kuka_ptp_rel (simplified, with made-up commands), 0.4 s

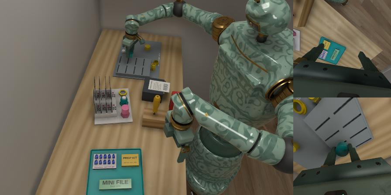R joints 81 75 -81 87 -124 94 -152, 474 -512 94, 3 -2 -100, 70 71 1, 37. L joints 116 45 -94 94 142 -119 89, 521 245 277, 0 0 -100, 0 100 0, 110. Torso joints 284. Base. Camera 788 604 955, -26 -63 -73, -95 30 8

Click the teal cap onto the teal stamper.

R: PTP_REL {A1 2.54, A2 -6.51, A3 0.23, A4 10.09, A5 -6.62, A6 2.35, A7 4.72}
R: GRIP(27.4)
L: PTP_REL {A1 0.03, A2 0.04, A3 0.00, A4 0.08, A5 0.01, A6 0.00, A7 0.03}
